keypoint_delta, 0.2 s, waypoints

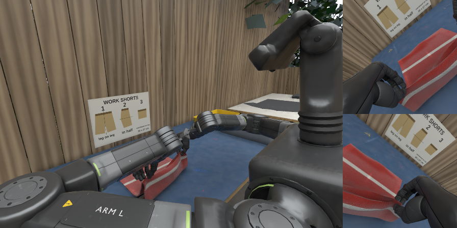R 38 389 732, -10 99 11, -67 -15 73, 5, tips 16 40 123, 21 61 126, 4 60 127, -13 51 121, -28 53 109. L -95 377 540, -8 99 10, 68 13 -72, 0, tips 18 -43 122, 22 -57 126, 4 -56 126, -13 -49 122, -28 -51 109. Base. Camera 491, -1 26 97, 100 3 0

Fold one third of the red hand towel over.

R506516493501500500508502492t502519491i499483494m500490496r500500500l500500500 L509519491502500496502501497t500481491i498516494m500507497r500500500l500500500 B500500500
